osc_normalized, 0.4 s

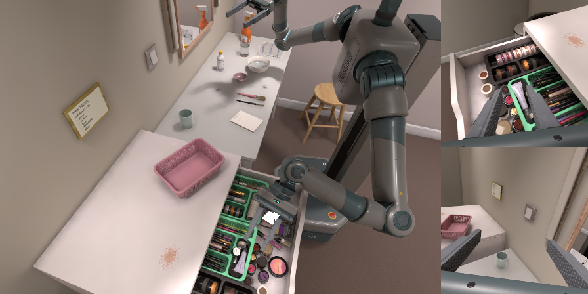R 591 -196 465, 72 64 -28, 67 -75 0, 128. L 427 692 150, 35 63 -70, 90 -44 4, 47. Camera 492 1017 949, 9 -66 -75, -99 -14 0

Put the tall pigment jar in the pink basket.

[-0.001, 0.004, 0.001, 0.000, 0.000, 0.001, -1.00, -0.191, 0.173, -0.242, -0.086, 0.085, 0.255, 0.27]
